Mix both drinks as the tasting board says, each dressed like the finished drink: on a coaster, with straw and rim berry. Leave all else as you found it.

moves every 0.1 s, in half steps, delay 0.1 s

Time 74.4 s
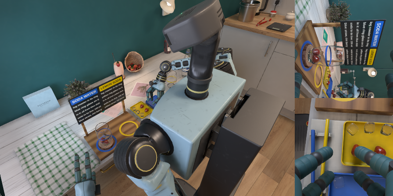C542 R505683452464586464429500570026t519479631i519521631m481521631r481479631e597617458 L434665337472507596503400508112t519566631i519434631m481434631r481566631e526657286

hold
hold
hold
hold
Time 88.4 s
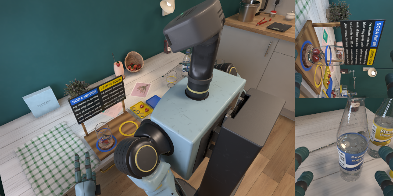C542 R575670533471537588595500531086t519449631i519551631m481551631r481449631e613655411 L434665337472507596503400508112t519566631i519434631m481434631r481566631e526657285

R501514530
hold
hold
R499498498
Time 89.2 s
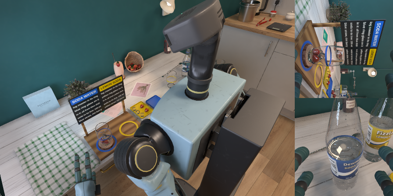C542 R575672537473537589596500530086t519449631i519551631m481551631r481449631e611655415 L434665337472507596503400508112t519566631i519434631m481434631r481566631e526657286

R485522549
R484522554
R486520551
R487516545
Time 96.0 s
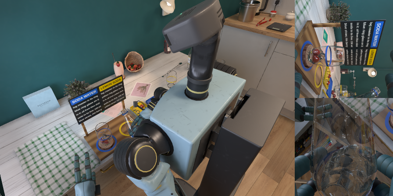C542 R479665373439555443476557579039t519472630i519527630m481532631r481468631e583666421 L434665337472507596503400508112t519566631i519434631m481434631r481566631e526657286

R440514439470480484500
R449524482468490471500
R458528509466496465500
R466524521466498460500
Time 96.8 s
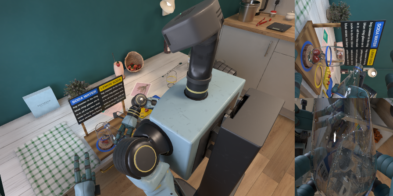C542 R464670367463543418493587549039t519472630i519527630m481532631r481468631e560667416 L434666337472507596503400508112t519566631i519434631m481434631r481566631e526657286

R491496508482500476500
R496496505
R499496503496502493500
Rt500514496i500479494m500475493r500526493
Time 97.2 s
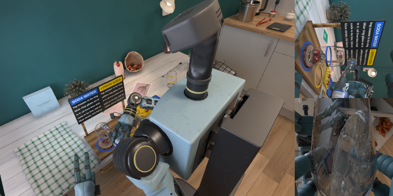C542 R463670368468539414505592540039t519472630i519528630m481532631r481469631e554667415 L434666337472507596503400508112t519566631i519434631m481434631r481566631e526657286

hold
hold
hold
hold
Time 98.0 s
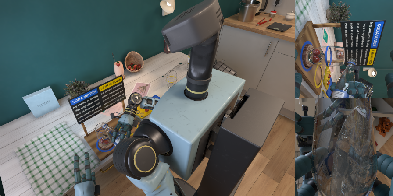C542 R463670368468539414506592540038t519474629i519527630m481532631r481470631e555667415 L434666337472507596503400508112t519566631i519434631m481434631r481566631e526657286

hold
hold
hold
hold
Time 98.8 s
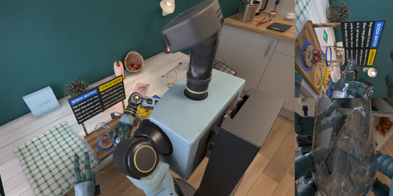C542 R463670368468539414506592540038t519474629i519527630m481532631r481470631e555667415 L434666337472507596503400508112t519566631i519434631m481434631r481566631e526657286

R504492495493494490500
R503488498492498488500
R504484499491500487500
R504482499490500485500
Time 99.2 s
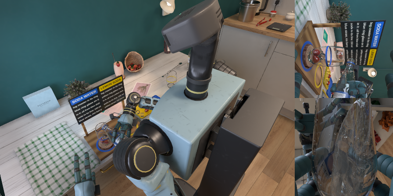C542 R463669368472537412510593536038t519474629i519527630m481532631r481470631e553666415 L434666337472507596503400508112t519566631i519434631m481434631r481566631e526657286

R503484501489500488500
R502486499492500491500
R502490499496500493500
R503494501498500497500
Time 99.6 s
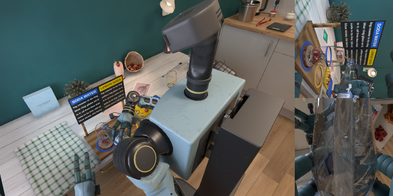C542 R464667368475534410516594531038t519474629i519527630m481532631r481470631e552666415 L434666337472507596503400508112t519566631i519434631m481434631r481566631e526657286

hold
R503498501499500498500
R503496501
R502496499499500498500
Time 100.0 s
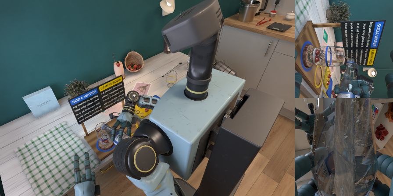C542 R464666368475534409517594530038t519474629i519527630m481532631r481470631e552666415 L434666337472507596503400508112t519566631i519434631m481434631r481566631e526657286

hold
R503496501
R503496501499500498500
hold
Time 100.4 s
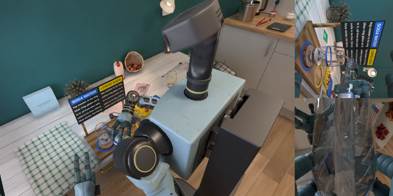C542 R463666368475534409518594530038t519474629i519527630m481532631r481470631e551666415 L434666337472507596503400508112t519566631i519434631m481434631r481566631e526657286

R503496501
R503496501499500498500
hold
R503496501
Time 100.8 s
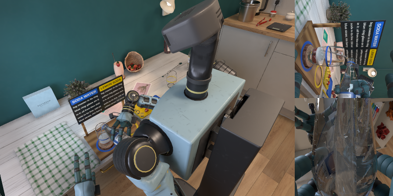C542 R464666368476533409519594529038t519474629i519527630m481532631r481470631e551666415 L434666337472507596503400508112t519566631i519434631m481434631r481566631e526657286

hold
R503496501499500498500
hold
hold
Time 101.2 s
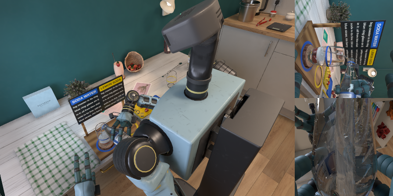C542 R464666368476533409519594529038t519474629i519527630m481532631r481470631e551666415 L434666337472507596503400508112t519566631i519434631m481434631r481566631e526657286

R502496499
R502496499499500498500
hold
hold
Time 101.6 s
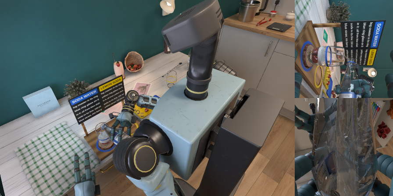C542 R463665368476533409520594528038t519474629i519527630m481532631r481470631e551665415 L434666337472507596503400508112t519566631i519434631m481434631r481566631e526657286

hold
hold
hold
hold
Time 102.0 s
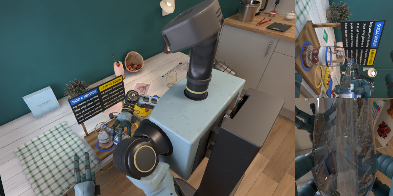C542 R463665368476533409520594528038t519474629i519527630m481532631r481470631e551665415 L434666337472507596503400508112t519566631i519434631m481434631r481566631e526657286

hold
hold
hold
hold
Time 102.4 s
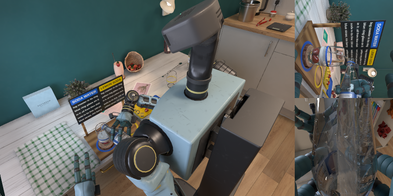C542 R463665368476533409520594528038t519474629i519527630m481532631r481470631e551665415 L434666337472507596503400508112t519566631i519434631m481434631r481566631e526657286

hold
hold
hold
hold
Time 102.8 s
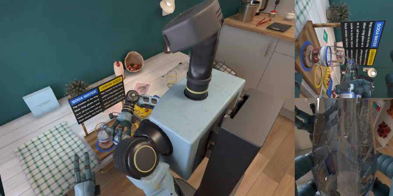C542 R463665368476533409520594528038t519474629i519527630m481532631r481470631e551665415 L434666337472507596503400508112t519566631i519434631m481434631r481566631e526657286

hold
hold
hold
hold
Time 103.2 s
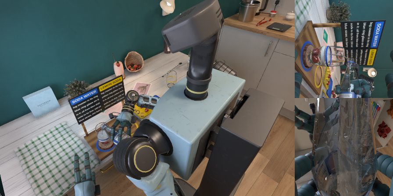C542 R463665368476533409520594528038t519474629i519527630m481532631r481470631e551665415 L434666337472507596503400508112t519566631i519434631m481434631r481566631e526657286

hold
hold
hold
hold
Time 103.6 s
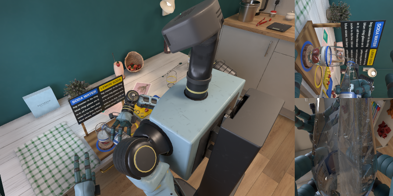C542 R463665368476533409520594528038t519474629i519527630m481532631r481470631e551665415 L434666337472507596503400508112t519566631i519434631m481434631r481566631e526657286

hold
hold
hold
hold
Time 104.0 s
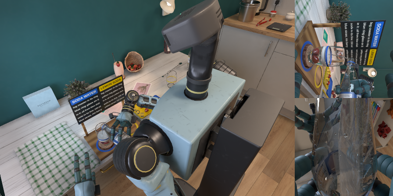C542 R463665368476533409520594528038t519474629i519527630m481532631r481470631e551665415 L434666337472507596503400508112t519566631i519434631m481434631r481566631e526657286

hold
hold
hold
hold
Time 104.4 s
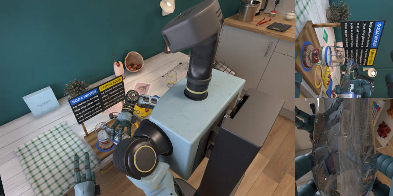C542 R463665368476533409520594528038t519474629i519527630m481532631r481470631e551665415 L434666337472507596503400508112t519566631i519434631m481434631r481566631e526657286

hold
hold
hold
hold
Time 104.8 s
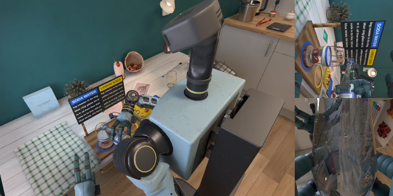C542 R463665368476533409520594528038t519474629i519527630m481532631r481470631e551665415 L434666337472507596503400508112t519566631i519434631m481434631r481566631e526657286

hold
hold
hold
hold
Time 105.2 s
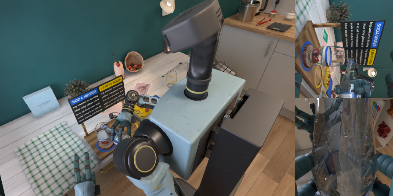C542 R463665368476533409520594528038t519474629i519527630m481532631r481470631e551665415 L434666337472507596503400508112t519566631i519434631m481434631r481566631e526657286

hold
hold
hold
hold
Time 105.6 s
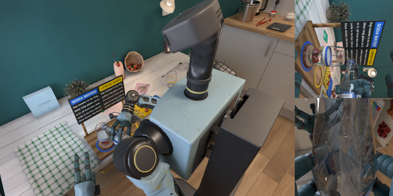C542 R463665368476533409520594528038t519474629i519527630m481532631r481470631e551665415 L434666337472507596503400508112t519566631i519434631m481434631r481566631e526657286

hold
hold
hold
hold
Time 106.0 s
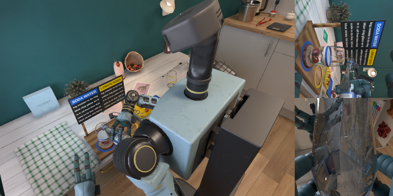C542 R463665368476533409520594528038t519474629i519527630m481532631r481470631e551665415 L434666337472507596503400508112t519566631i519434631m481434631r481566631e526657286

hold
hold
hold
hold
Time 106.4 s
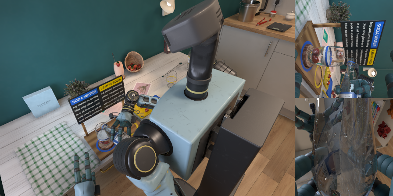C542 R463665368476533409520594528038t519474629i519527630m481532631r481470631e551665415 L434666337472507596503400508112t519566631i519434631m481434631r481566631e526657286

hold
hold
hold
hold
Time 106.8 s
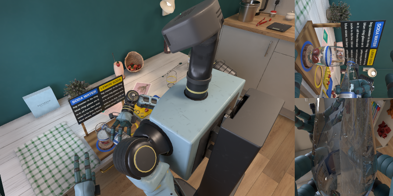C542 R463665368476533409520594528038t519474629i519527630m481532631r481470631e551665415 L434666337472507596503400508112t519566631i519434631m481434631r481566631e526657286

hold
hold
hold
hold
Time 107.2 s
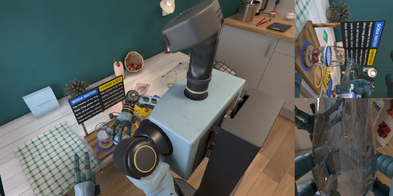C542 R463665368476533409520594528038t519474629i519527630m481532631r481470631e551665415 L434666337472507596503400508112t519566631i519434631m481434631r481566631e526657286

hold
hold
hold
hold
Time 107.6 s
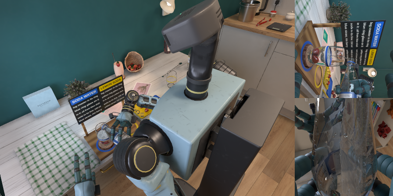C542 R463665368476533409520594528038t519474629i519527630m481532631r481470631e551665415 L434666337472507596503400508112t519566631i519434631m481434631r481566631e526657286

hold
hold
hold
hold
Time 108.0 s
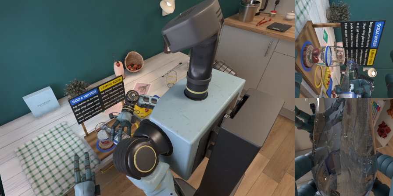C542 R463665368476533409520594528038t519474629i519527630m481532631r481470631e551665415 L434666337472507596503400508112t519566631i519434631m481434631r481566631e526657286

hold
hold
hold
hold
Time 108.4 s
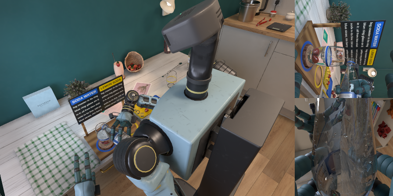C542 R463665368476533409520594528038t519474629i519527630m481532631r481470631e551665415 L434666337472507596503400508112t519566631i519434631m481434631r481566631e526657286

hold
hold
hold
hold
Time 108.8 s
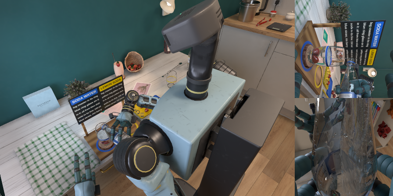C542 R463665368476533409520594528038t519474629i519527630m481532631r481470631e551665415 L434666337472507596503400508112t519566631i519434631m481434631r481566631e526657286

hold
hold
hold
hold
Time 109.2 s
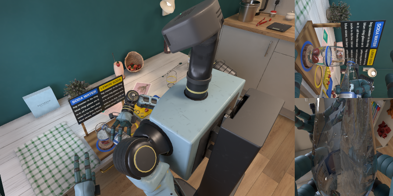C542 R463665368476533409520594528038t519474629i519527630m481532631r481470631e551665415 L434666337472507596503400508112t519566631i519434631m481434631r481566631e526657286

hold
hold
R503508501506500508500
R504518499512500514500
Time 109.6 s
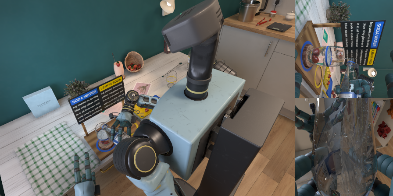C542 R463665368476533409520594528038t519474629i519527630m481532631r481470631e551665415 L434666337472507596503400508112t519566631i519434631m481434631r481566631e526657286

R504524499516500520500e517506496
R503522501517500522500
R501516502515500519500
R501512502511500512500
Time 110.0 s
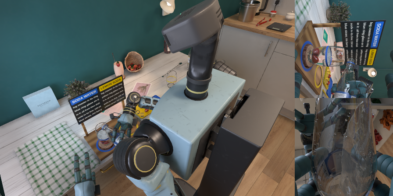C542 R463669368472538412509592537038t519474629i519527630m481532631r481470631e553666415 L434666337472507596503400508112t519566631i519434631m481434631r481566631e526657286

R503506501504500507500
hold
hold
hold
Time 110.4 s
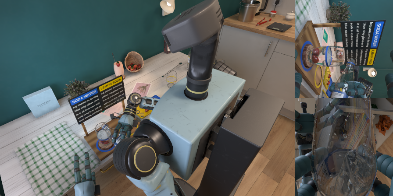C542 R463671368470540413505592540038t519474629i519527630m481532631r481470631e554666415 L434666337472507596503400508112t519566631i519434631m481434631r481566631e526657286

hold
hold
hold
hold
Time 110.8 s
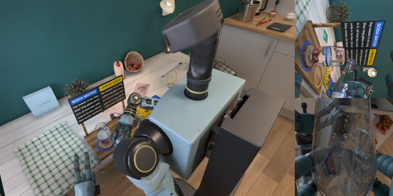C542 R463671368470539413505592540038t519474629i519527630m481532631r481470631e554666415 L434666337472507596503400508112t519566631i519434631m481434631r481566631e526657286

hold
hold
hold
hold
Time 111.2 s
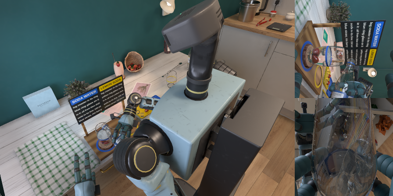C542 R463671368470539413505592540038t519474629i519527630m481532631r481470631e554666415 L434666337472507596503400508112t519566631i519434631m481434631r481566631e526657286

hold
hold
hold
hold
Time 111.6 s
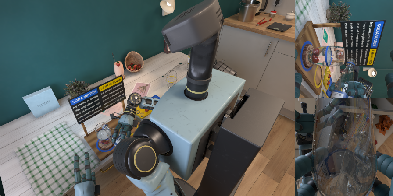C542 R463671368470539413505592540038t519474629i519527630m481532631r481470631e554666415 L434666337472507596503400508112t519566631i519434631m481434631r481566631e526657286

hold
hold
hold
hold
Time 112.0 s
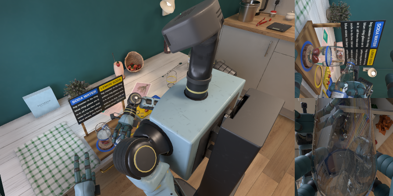C542 R463671368470539413505592540038t519474629i519527630m481532631r481470631e554666415 L434666337472507596503400508112t519566631i519434631m481434631r481566631e526657286

hold
hold
hold
hold
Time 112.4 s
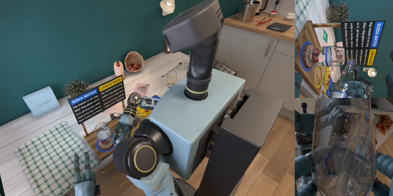C542 R463671368470539413505592540038t519474629i519527630m481532631r481470631e554666415 L434666337472507596503400508112t519566631i519434631m481434631r481566631e526657286

hold
hold
hold
hold
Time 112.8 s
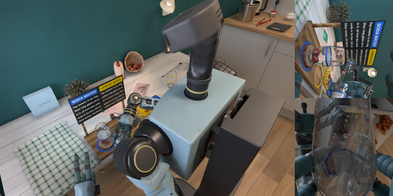C542 R463671368470539413505592540038t519474629i519527630m481532631r481470631e554666415 L434666337472507596503400508112t519566631i519434631m481434631r481566631e526657286

hold
hold
hold
hold
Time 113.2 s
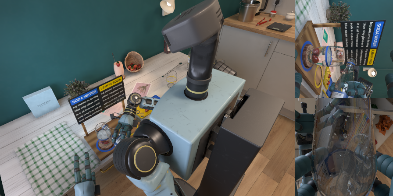C542 R463671368470539413505592540038t519474629i519527630m481532631r481470631e554666415 L434666337472507596503400508112t519566631i519434631m481434631r481566631e526657286

hold
hold
hold
hold
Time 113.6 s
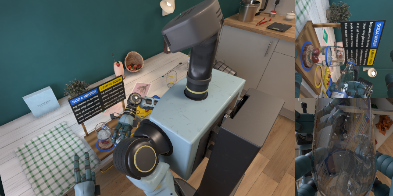C542 R463671368470539413505592540038t519474629i519527630m481532631r481470631e554666415 L434666337472507596503400508112t519566631i519434631m481434631r481566631e526657286

hold
hold
hold
hold
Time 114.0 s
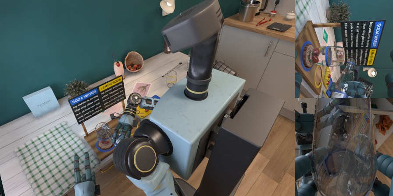C542 R463671368470539413505592540038t519474629i519527630m481532631r481470631e554666415 L434666337472507596503400508112t519566631i519434631m481434631r481566631e526657286

hold
hold
hold
hold
